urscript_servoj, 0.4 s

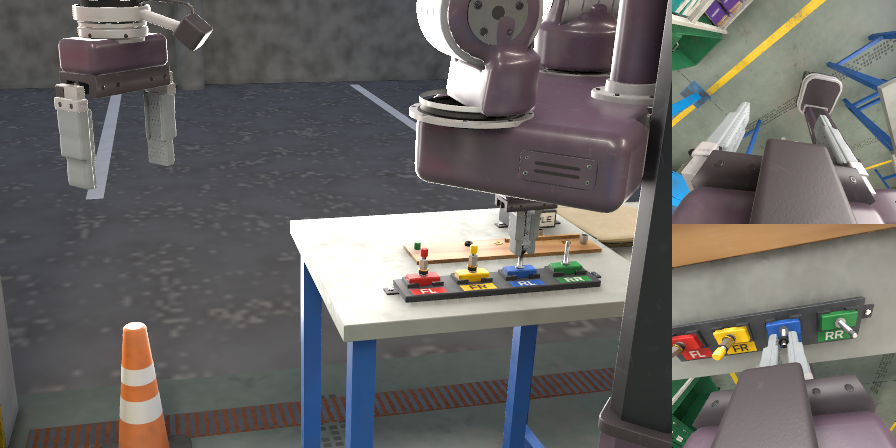R joints 53 51 50 111 1 -32 -10, 157 -319 70, 0 -1 -100, -69 -73 1, 15. L joints 43 8 34 97 0 42 -43, 323 432 357, 0 0 -100, 0 -100 0, 94. Torso joints 943. Base. Camera -262 970 562, 50 -80 -33, -85 -53 1
servoj([0.9226, 0.8849, 0.8760, 1.9299, 0.0136, -0.5539, -0.1764]) # right
rq_move(216) # right
servoj([0.7478, 0.1314, 0.5903, 1.6901, -0.0006, 0.7303, -0.7472]) # left
rq_move(0) # left
set_torso([0.943])
set_base([0.000, 0.000, 0.0000])

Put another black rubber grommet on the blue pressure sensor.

servoj([0.9225, 0.9778, 0.8843, 1.8365, 0.0136, -0.5643, -0.1763]) # right
rq_move(222) # right
set_base([0.000, 0.000, 0.0001])
